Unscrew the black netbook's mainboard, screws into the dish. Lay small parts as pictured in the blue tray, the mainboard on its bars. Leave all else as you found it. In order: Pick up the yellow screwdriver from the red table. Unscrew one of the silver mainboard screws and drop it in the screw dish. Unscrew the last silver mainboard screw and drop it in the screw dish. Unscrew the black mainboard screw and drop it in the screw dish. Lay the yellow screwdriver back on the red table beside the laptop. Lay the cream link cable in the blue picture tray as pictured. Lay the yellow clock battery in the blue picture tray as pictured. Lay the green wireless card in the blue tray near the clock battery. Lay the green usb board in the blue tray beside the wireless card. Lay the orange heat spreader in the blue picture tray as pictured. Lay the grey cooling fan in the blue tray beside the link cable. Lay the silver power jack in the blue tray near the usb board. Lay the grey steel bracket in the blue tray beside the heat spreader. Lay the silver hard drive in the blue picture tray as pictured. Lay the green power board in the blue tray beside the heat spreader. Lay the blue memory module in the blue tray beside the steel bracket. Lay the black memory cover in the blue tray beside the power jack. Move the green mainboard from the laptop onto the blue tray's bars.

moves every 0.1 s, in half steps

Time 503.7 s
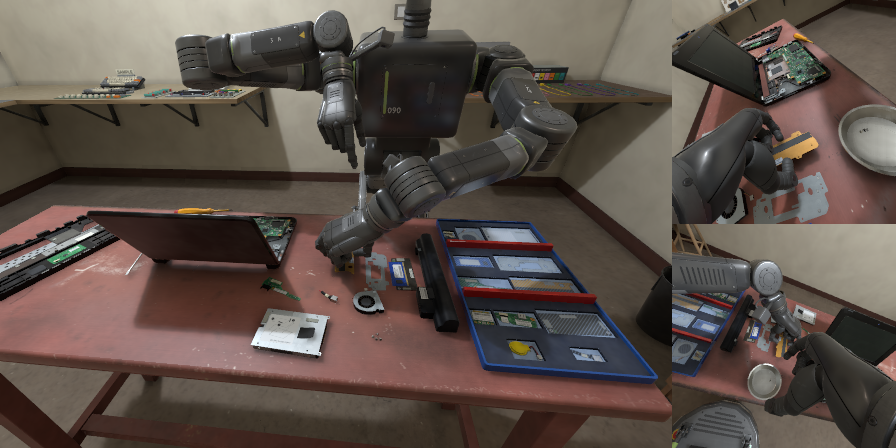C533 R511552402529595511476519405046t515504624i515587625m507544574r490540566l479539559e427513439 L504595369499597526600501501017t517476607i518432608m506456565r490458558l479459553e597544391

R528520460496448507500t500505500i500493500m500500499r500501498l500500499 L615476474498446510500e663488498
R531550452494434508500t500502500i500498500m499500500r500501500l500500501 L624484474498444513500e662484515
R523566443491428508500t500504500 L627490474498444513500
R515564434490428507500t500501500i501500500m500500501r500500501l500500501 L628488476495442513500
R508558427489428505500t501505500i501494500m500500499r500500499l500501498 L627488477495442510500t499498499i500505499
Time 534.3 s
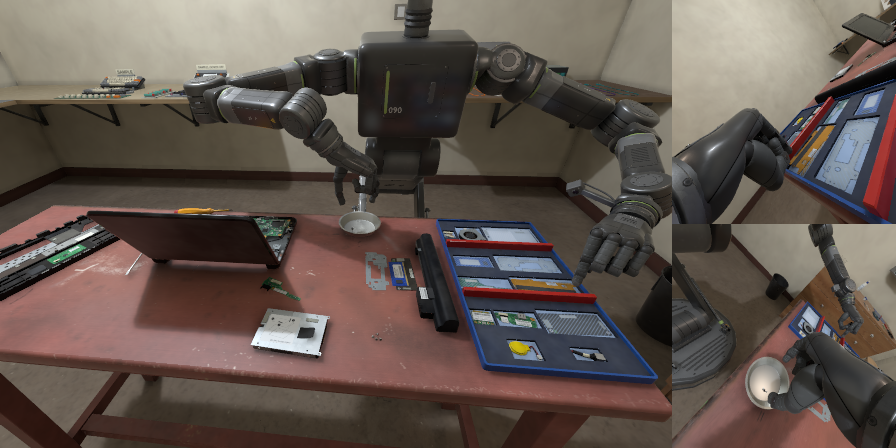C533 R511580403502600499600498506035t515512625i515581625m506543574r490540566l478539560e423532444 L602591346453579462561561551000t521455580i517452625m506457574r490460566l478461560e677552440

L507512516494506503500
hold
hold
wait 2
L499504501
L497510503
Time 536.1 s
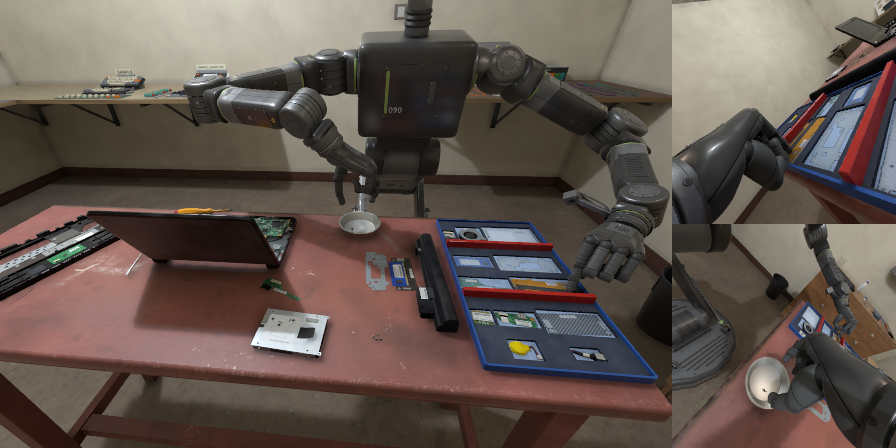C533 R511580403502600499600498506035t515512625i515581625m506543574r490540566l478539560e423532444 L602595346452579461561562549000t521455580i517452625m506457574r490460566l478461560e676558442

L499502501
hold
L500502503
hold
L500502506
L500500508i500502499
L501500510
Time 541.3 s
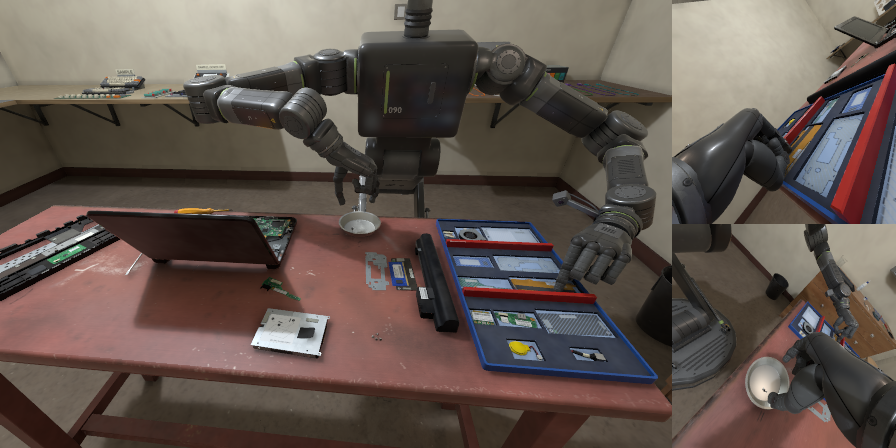C533 R511580403502600499600498506035t515512625i515581625m506543574r490540566l478539560e424532444 L596595346452579461561562549000t521456580i517450625m506457574r490460566l478461560e674559440

L498502510
L498502510i500502499
L500502508i500503499
L500502508
hold
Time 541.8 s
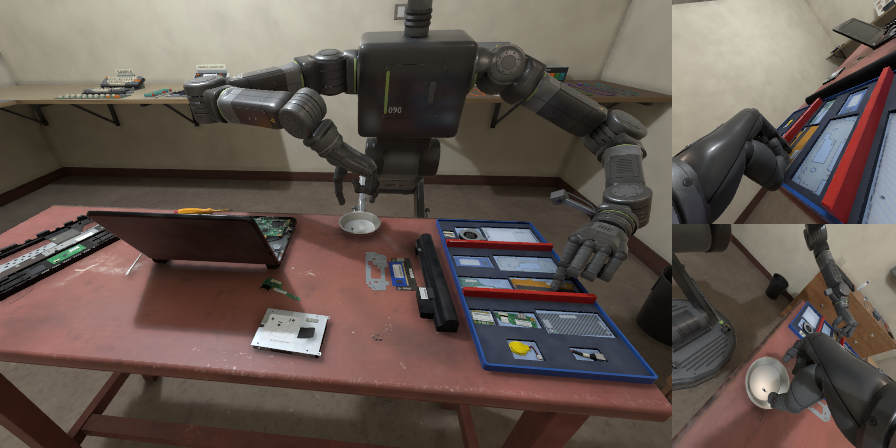C533 R511580403502600499600498506035t515512625i515581625m506543574r490540566l478539560e424532444 L596596348452578461561562549000t521456580i517451625m506457574r490460566l478461560e675559441

Li500502499
Li500503499
L500504503
Li500502499
hold
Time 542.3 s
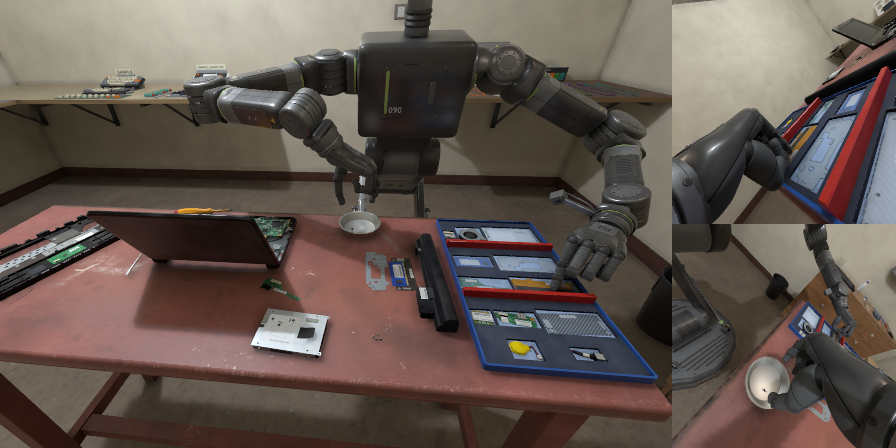C533 R511580403502600499600498506035t515512625i515581625m506543574r490540566l478539560e424532444 L596596348452579461561562549000t521456580i517452624m506457574r490460566l478461560e675559441

hold
R508476482500514500500t500494500i500506500 L501476501499498499500
R514456459500530500500t500489500i500512500 L501450501
R522464430500544500500t500485500i500515500 L499416501500494497500
R527490409500552500500 L499400501503490497500
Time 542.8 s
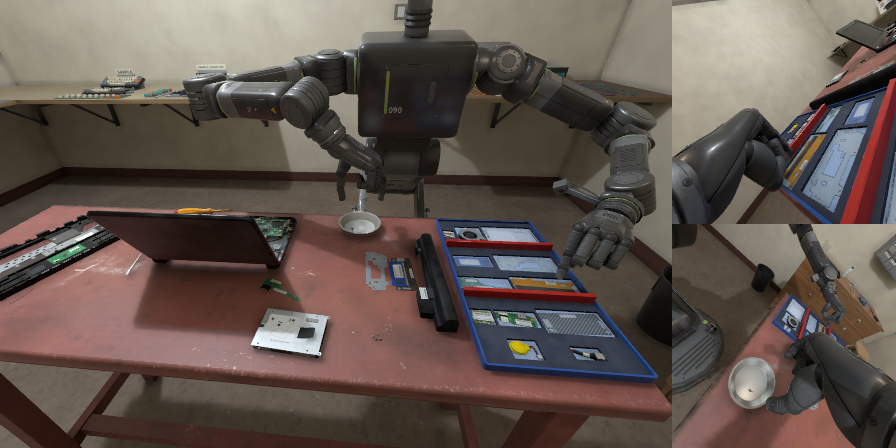C533 R513575395501600499599499488050t514502625i515592626m506543574r490540566l478539560e425530440 L596588348453579460561561551000t521456580i518454624m506457574r490460566l478461560e678551440

R530504403499554499500 L499394501503490497500e523410489
R528508408499550499500 L496400504503490497500i500498501e516428496
R525510416499548499500 L491406505503490497500e507444493
R518512411499548501500e537494455 L477406508503490497500e502468490
R512512407499550501500 L460412510504490499500e492496480
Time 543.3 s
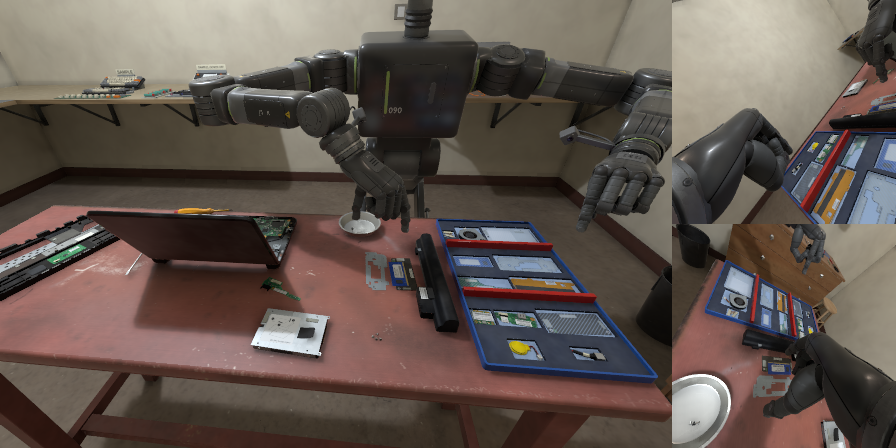C533 R520577371502600499585498447059t515496625i515597625m506543574r490540566l478539560e434530428 L594563349459581458558558557000t521456580i518453624m506457574r490460566l478461560e682534438

R497512404497552500500 L440422512504490499500e480516464
R475518397497558500500 L415438517503488497500e467526441
R450518396497564500500 L390454523503488497500e445540418
R421520407500568500500 L375474527503486497500e424548401
R404516420499566501500 L372488527503486497500
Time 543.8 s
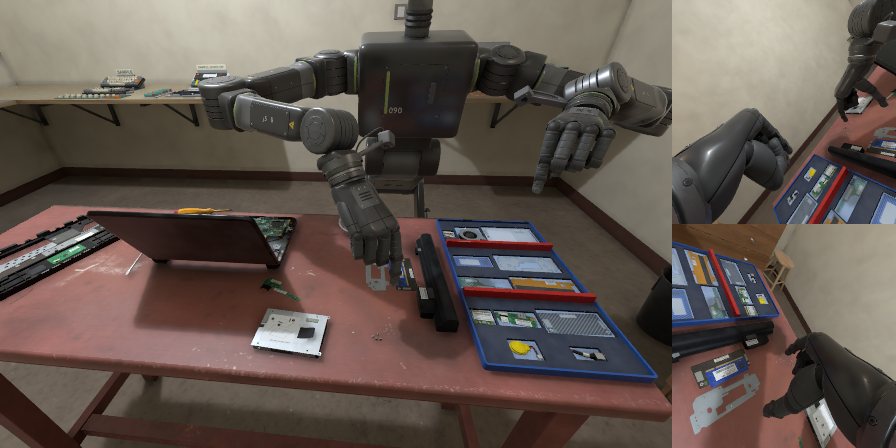C533 R512581346501600499547498412059t515496625i515597625m506543574r490540566l478539560e441530421 L572550353465584458553555565000t521456580i518452624m506457574r490460566l478461560e671541422

R392516431499566501500 L373496528503486497500
R390518438497566500500 L373498528504486496500
R387520441499566501500 L373498528504486496500e363522412
R403526449499558501500 L375500527504488496500e357512426
R435538465499542501500 L376508528503488497500e355510441
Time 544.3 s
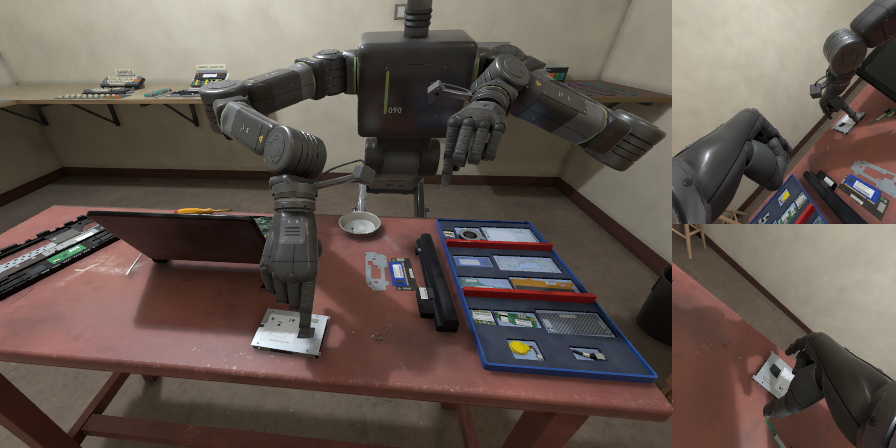C533 R485586329500600498493498400059t515496625i515597625m506543574r490540566l478539560e442532420 L540549359473586457547551572000t521456580i518452624m506457574r490460566l478461560e639549399

R467542485499526501500 L383528527503488497500e363518462
R487526495 L397556525503486497500e380530483
R497506500 L422582519504486499500e411542504
L451608513506488497500e449548515
L479618506504488499500e478546521
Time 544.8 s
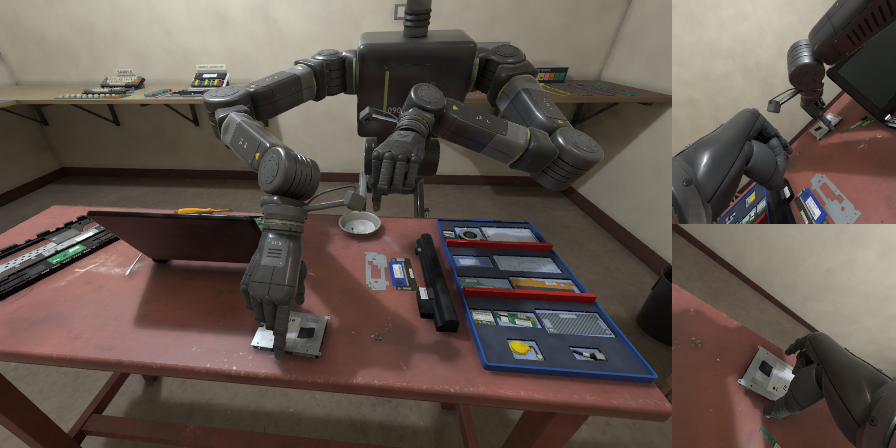C533 R481592327500600497481497402059t515496625i515597625m506543574r490540566l478539560e443535420 L516566364480588458539547579000t521456580i518452624m506457574r490460566l478461560e612557395

L494622503504488499500e492550524
L500614503504490499500e495550527
L501594501503492497500e496544525
L501564501e498528518
L501532501500498500500
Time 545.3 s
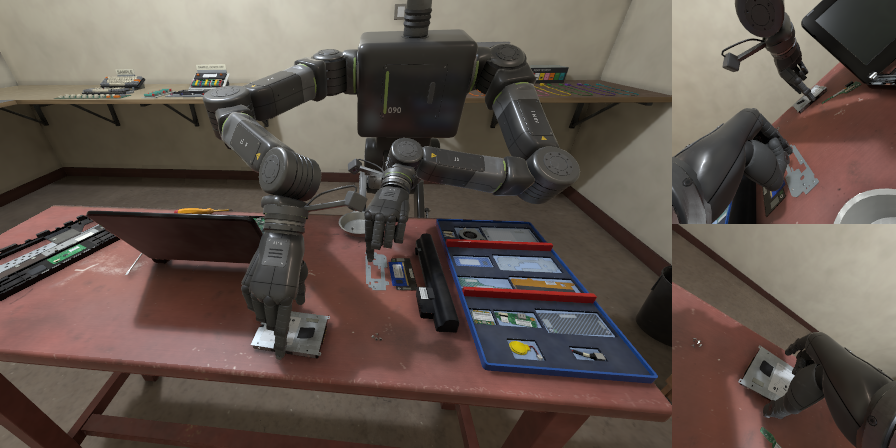C533 R481592327500600497482497402059t515496625i515597625m506543574r490540566l478539560e444535420 L515592364485590459533544584000t521456580i518452624m506457574r490460566l478461560e610568401

hold
L503498500
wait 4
L504498502
hold
hold
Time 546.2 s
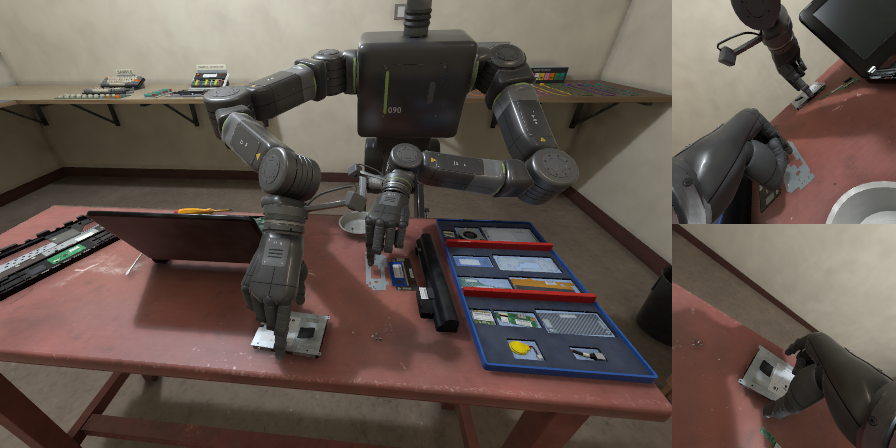C533 R481592327500600497482497402059t515496625i515597625m506543574r490540566l478539560e444535420 L516594364485590459533544584000t521456580i518452624m506457574r490460566l478461560e611568402

hold
L500504500
L499510501
L499512501
L500508503
L501504501
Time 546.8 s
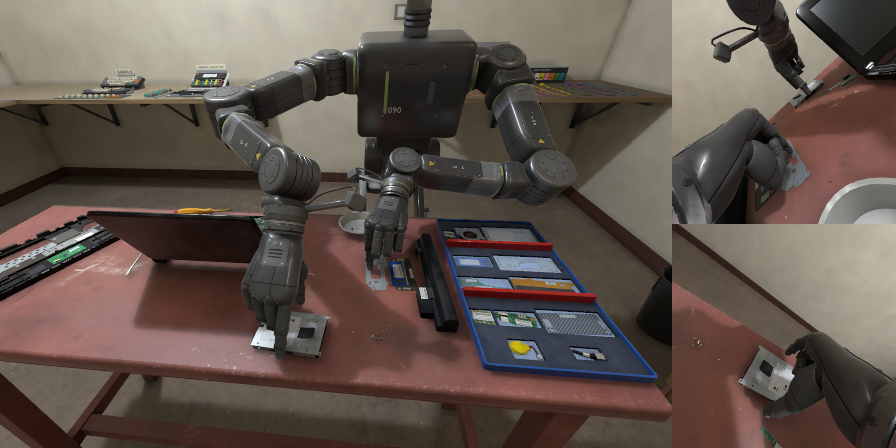C533 R481592327500600497482497402059t515496625i515597625m506543574r490540566l478539560e444535420 L515596364485590459533544584000t521456580i518452624m506457574r490460566l478461560e611570402

hold
hold
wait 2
L501500501i499499500
L501502501
L501502501
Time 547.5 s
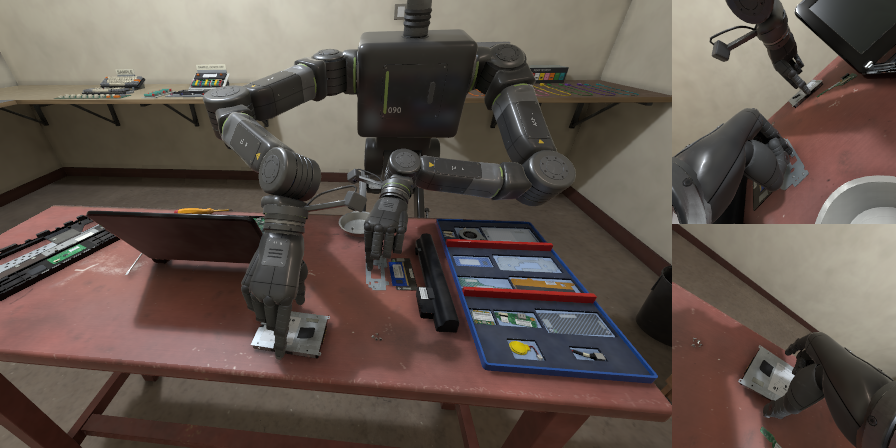C533 R481592327500600497482497402059t515496625i515597625m506543574r490540566l478539560e444535420 L515597364485590459533544584000t521456580i517453624m506457574r490460566l478461560e611570402

L501502501i499498501
hold
L499502501
L496502501
L487502501
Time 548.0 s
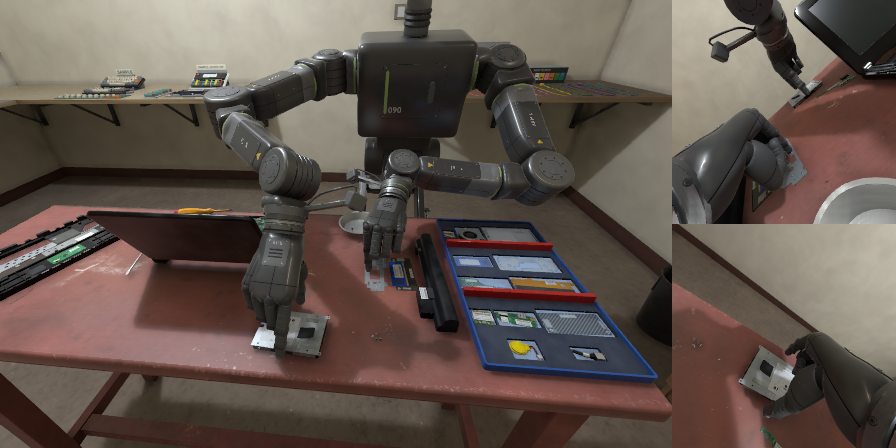C533 R481592327500600497482497402059t515496625i515597625m506543574r490540566l478539560e444535420 L514597364485590459533544584000t521456580i517450625m506457574r490460566l478461560e610570403

L480502502
L473502503
L470500503
L467500503
L467500503i500502499
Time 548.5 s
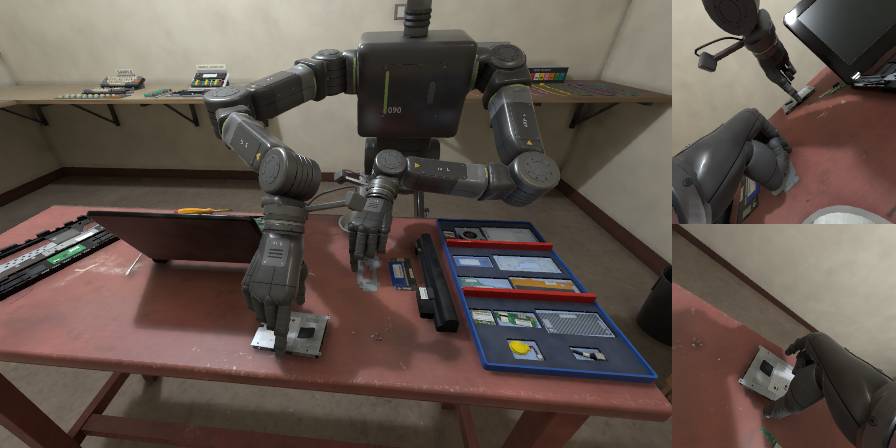C533 R481592327500600497482497402059t515496625i515597625m506543574r490540566l478539560e444535420 L507597365485590459533544584000t521456580i517450625m506457574r490460566l478461560e603570403

L472500505
L476500503i500503499
L483500502i500504499
L489500502
hold
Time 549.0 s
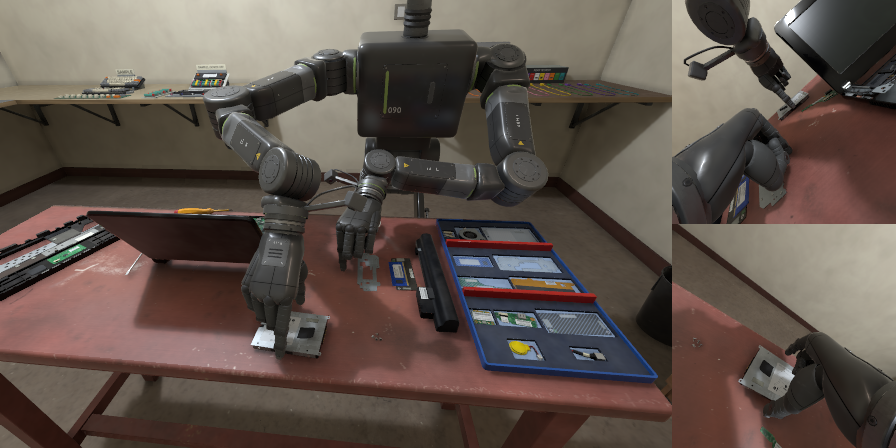C533 R481592327500600497482497402059t515496625i515597625m506543574r490540566l478539560e444535420 L502597365485590459533544584000t521456580i517453624m506457574r490460566l478461560e597571404

Li500501500
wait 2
L504480502497494503500
L514466500490488504500
L544470494479474506500i500499500
L573488487471464508500e524518511
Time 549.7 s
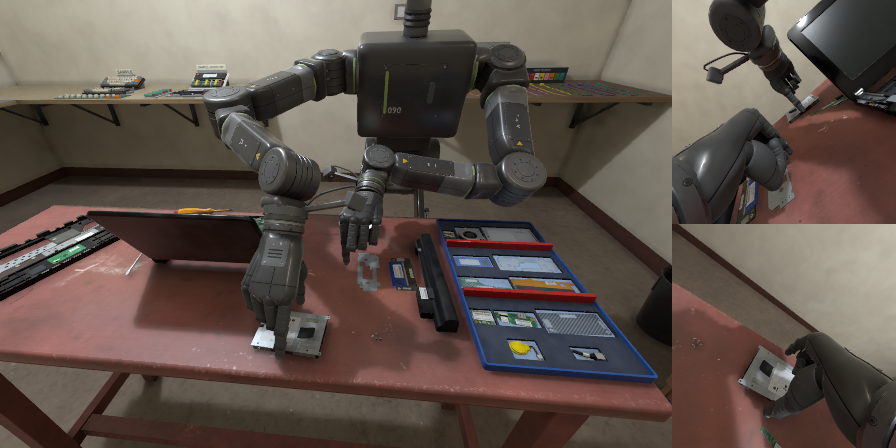C533 R481592327500600497482497402059t515496625i515597625m506543574r490540566l478539560e444535420 L505592364487586451524550583000t521456580i517454624m506457574r490460566l478461560e597571404

L573508487476468506500e528520512
L558516489483478505500e524516511
L531514495491488503500
hold
L501498501
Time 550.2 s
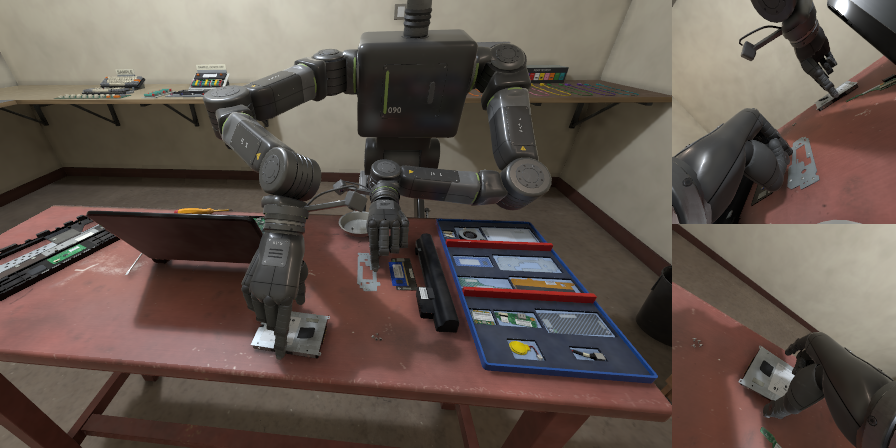C533 R481592327500600497482497402059t515496625i515597625m506543574r490540566l478539560e444535420 L517595361493579439508562578000t521456580i518454624m506457574r490460566l478461560e602575406

L501498501
hold
hold
L502502496
L500506492
L502506493
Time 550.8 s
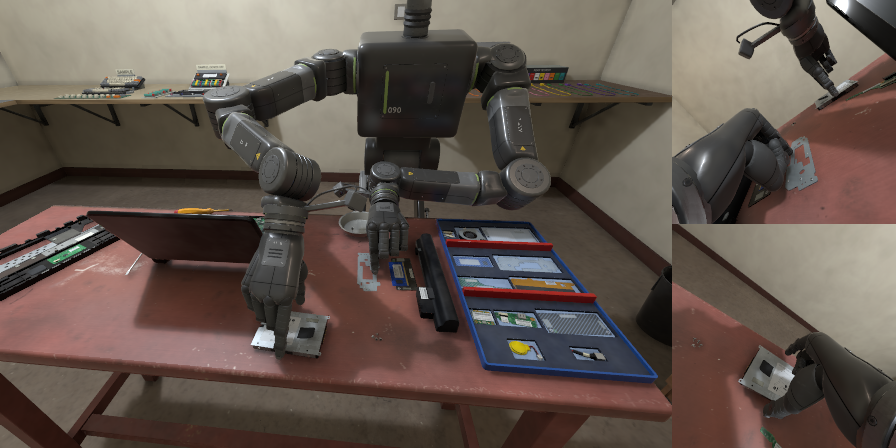C533 R481592327500600497482497402059t515496625i515597625m506543574r490540566l478539560e444535420 L517596360493579439508561579000t521456580i518454624m506457574r490460566l478461560e602575406

L501504499
L501502501
hold
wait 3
L501500501i499497501
L501502501
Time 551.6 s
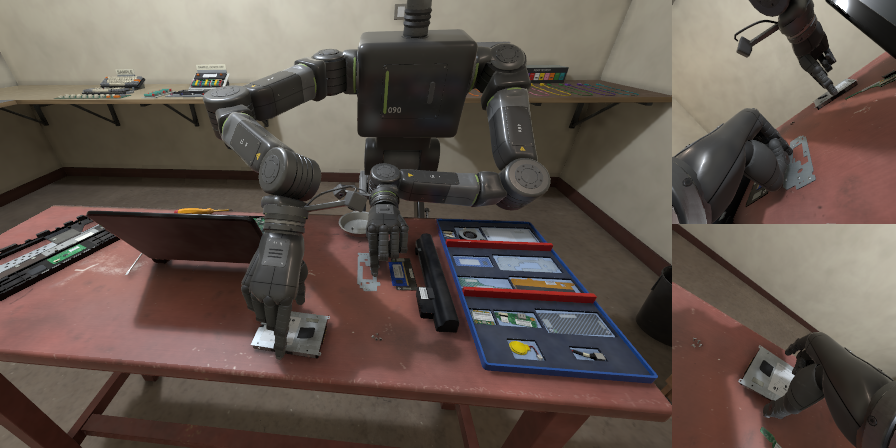C533 R481592327500600497482497402059t515496625i515597625m506543574r490540566l478539560e444535420 L517597360493579439508561578000t521456580i517454624m506457574r490460566l478461560e602575407

L501504501i499497501
Li499497501
L503504500
hold
L500502500
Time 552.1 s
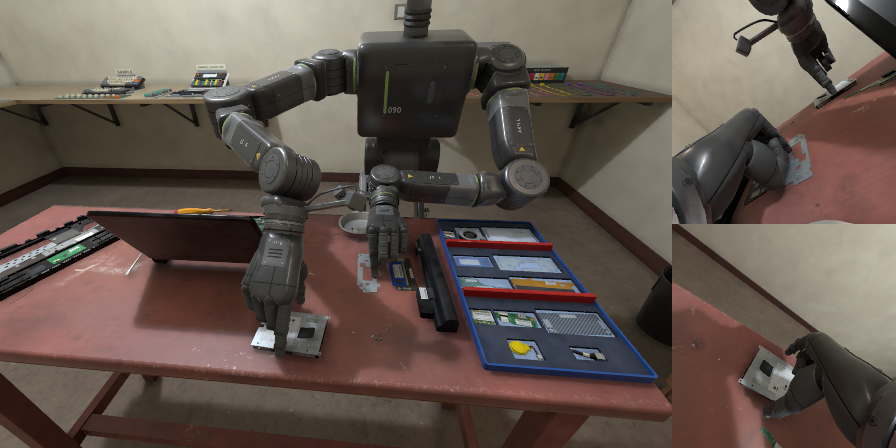C533 R481592327500600497482497402059t515496625i515597625m506543574r490540566l478539560e444535420 L517597360493579439508562578000t521456580i517450625m506457574r490460566l478461560e602576407

L496502501
L491502503i500501499
L486502502i500502499
L479502504i500502499
L474502505i500501500
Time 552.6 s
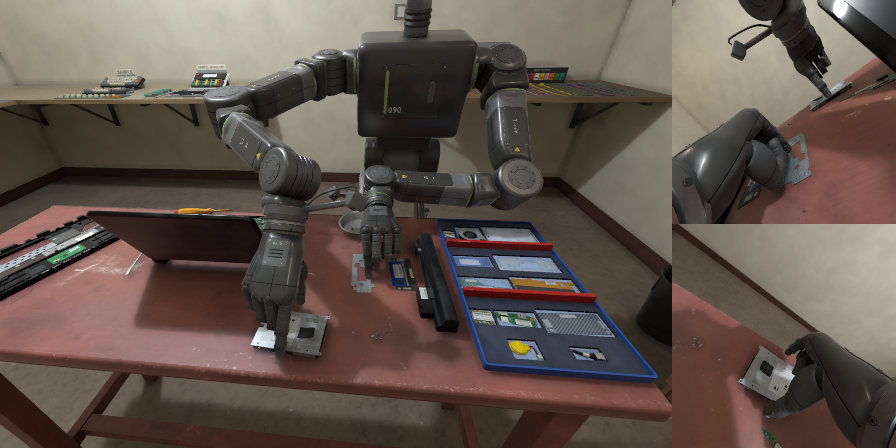C533 R481592327500600497482497402059t515496625i515597625m506543574r490540566l478539560e444535420 L513597360493579439508562578000t521456580i517449625m506457574r490460566l478461560e599576407

L474502505i500503499
L477502505
L479502504
L481504504
L486502502i501506499
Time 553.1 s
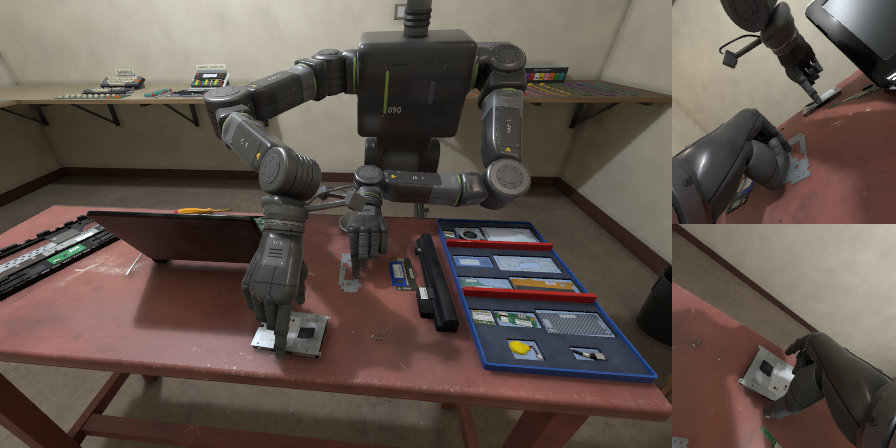C533 R481592327500600497482497402059t515496625i515597625m506543574r490540566l478539560e444535420 L508598361493579439508562578000t521456580i517448625m506457574r490460566l478461560e593576409

L491502503
hold
L500504503i501508497
hold
hold
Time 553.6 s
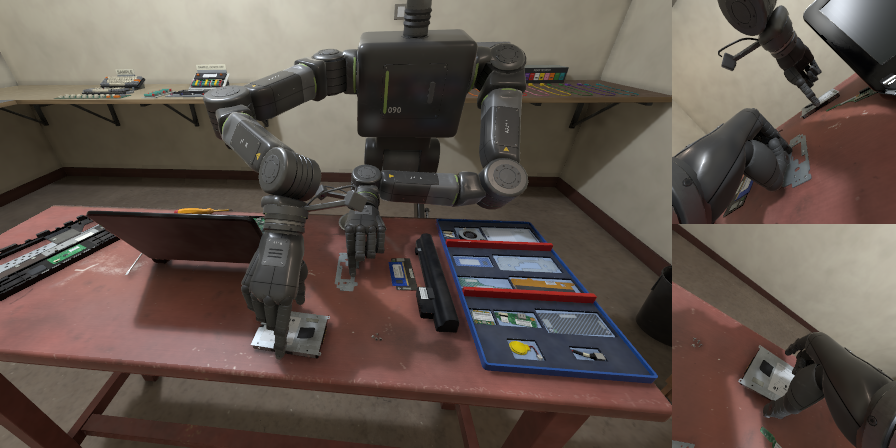C533 R481592327500600497482497402059t515496625i515597625m506543574r490540566l478539560e444535420 L506597361493578438508562578000t521456580i517453624m506457574r490460566l478461560e592576409

hold
Li501505498
hold
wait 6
Li500504499
hold
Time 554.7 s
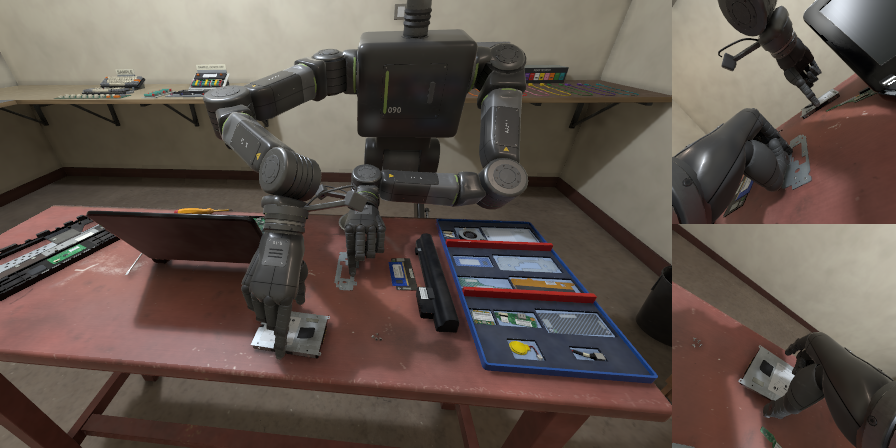C533 R481592327500600497482497402059t515496625i515597625m506543574r490540566l478539560e444535420 L506597361493579438508562578000t521456580i517453624m506457574r490460566l478461560e592576409

Li500502499
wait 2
Li501505498
Li501504498
L504492502
L508478500500498497500i500504499
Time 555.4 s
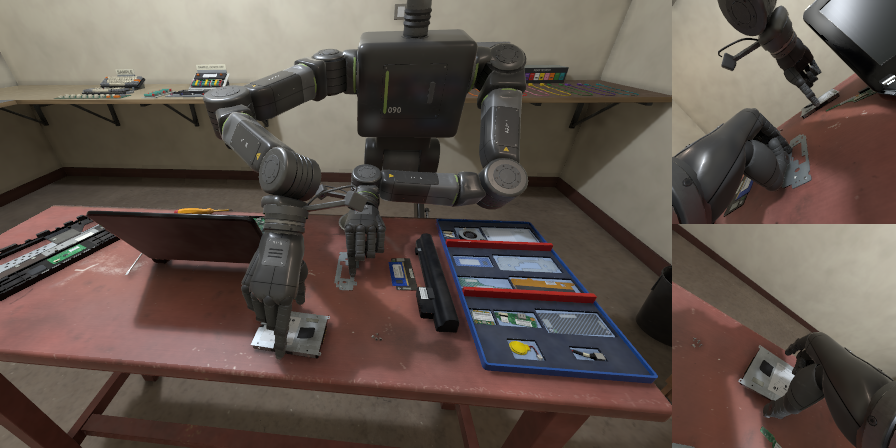C533 R481592327500600497482497402059t515496625i515597625m506543574r490540566l478539560e444535420 L507597361493579439508562578000t521456580i518453624m506457574r490460566l478461560e592576409

L527470499500494494500
L561472501499488490500i500501500
L592482502499484484500i500498501e550496489
L606496499499482484500e560498491
L598506499499482484500e557500496
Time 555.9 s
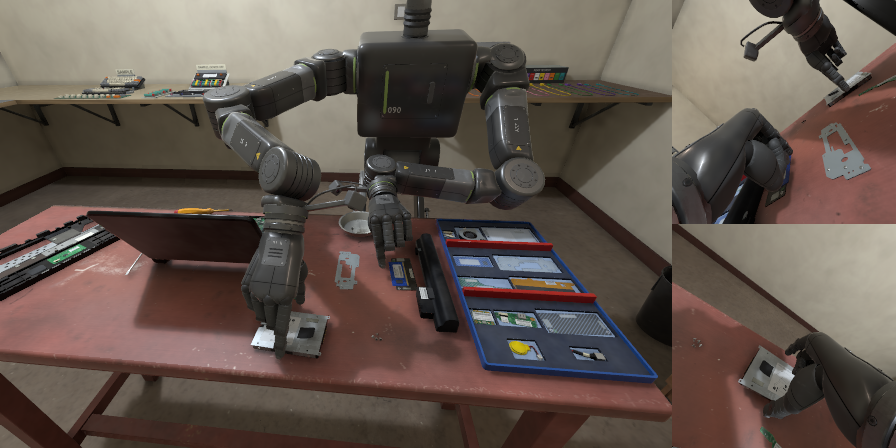C533 R481592327500600497482497402059t515496625i515597625m506543574r490540566l478539560e444535420 L523592361507578438506561579000t521456580i518454624m506457574r490460566l478461560e601575406

L578514501499486490500i499498501e548504502
L551514502500492494500
L525508501i500499500
L508502500
hold
